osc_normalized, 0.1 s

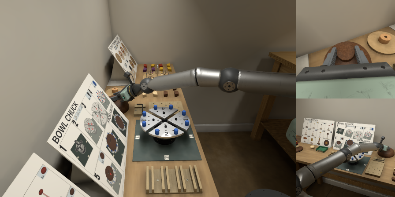R 914 -334 67, 85 -31 -44, -34 -94 0, 49. Base. Camera 715 541 556, 1 -87 -50, -100 0 -2

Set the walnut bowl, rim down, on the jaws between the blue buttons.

[0.000, 0.000, 0.024, 0.000, 0.000, 0.000, 0.36, 0.000, 0.000, 0.000]
